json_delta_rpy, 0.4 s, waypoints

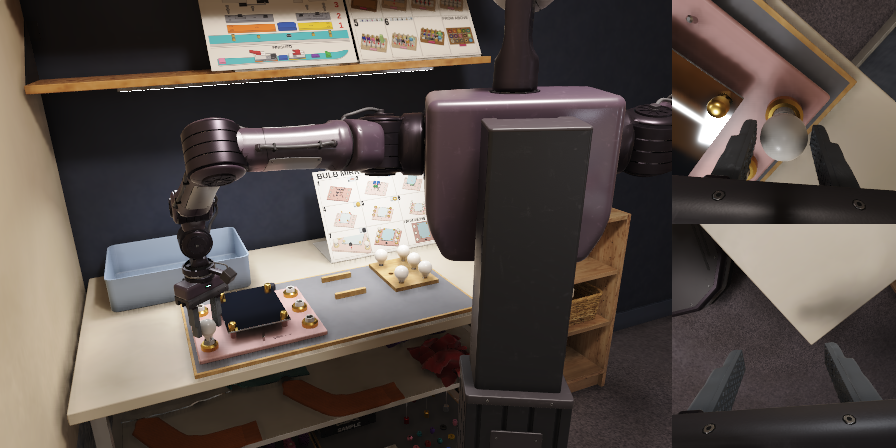R 462 -217 922, 0 0 -100, 99 -14 0, 69. L 103 621 860, 0 0 -100, -88 48 0, 46. Base. Camera -868 169 1459, 93 14 -34, 14 -99 -4

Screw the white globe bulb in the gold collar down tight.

{"right": {"position": {"x": 0.0, "y": -0.2, "z": -0.1}}, "left": {"position": {"x": 0.3, "y": 0.3, "z": 0.1}, "rotation": {"roll": 0.0, "pitch": 0.1, "yaw": 11.0}}}
